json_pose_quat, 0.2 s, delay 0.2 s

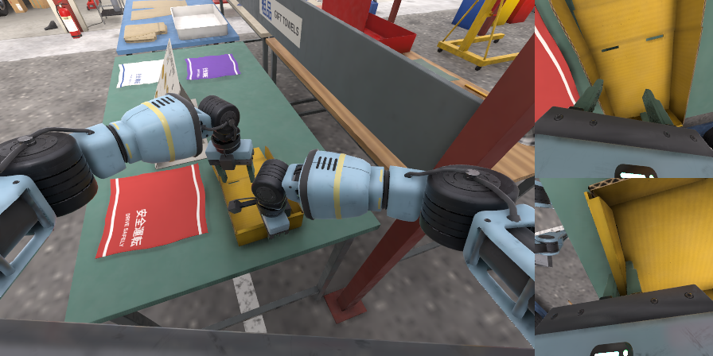R 464 10 815, 0 1 -100, 92 38 0, 9. L 594 108 886, 1 -11 -99, -5 -99 11, 70. Base. Camera 141 3 1395, 67 3 -75, 5 -100 0
{"right": {"position": [0.464, 0.010, 0.815], "rotation": [0.003, -0.557, -0.831, -0.002], "gripper": 0.009}, "left": {"position": [0.594, 0.108, 0.886], "rotation": [0.057, 0.998, -0.027, 0.006], "gripper": 0.070}, "base": [0.000, 0.000, 0.000]}

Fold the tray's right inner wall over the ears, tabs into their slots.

{"right": {"position": [0.464, 0.010, 0.812], "rotation": [0.004, -0.557, -0.831, 0.001], "gripper": 0.034}, "left": {"position": [0.593, 0.126, 0.902], "rotation": [0.051, 0.999, 0.009, 0.005], "gripper": 0.057}}
